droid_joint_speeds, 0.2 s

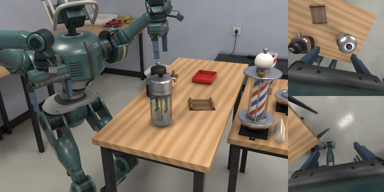R joints -19 129 35 106 -53 89 -146, 390 -309 230, 0 0 -100, 0 -100 0, 110. L joints 134 31 -105 86 -57 100 -102, 451 152 301, 7 1 -100, 43 -90 2, 100. Torso joints 311. Base. Camera 1222 -668 644, -66 61 -43, 69 72 -4

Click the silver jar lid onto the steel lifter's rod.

[-0.01, 0.01, 0.00, 0.00, 0.00, 0.00, 0.00, 0.00, 0.07, 0.10, -0.01, 0.09, 0.03, 0.04, 0.00, 0.09, 0.001, 0.000, 0.000, 0.00]
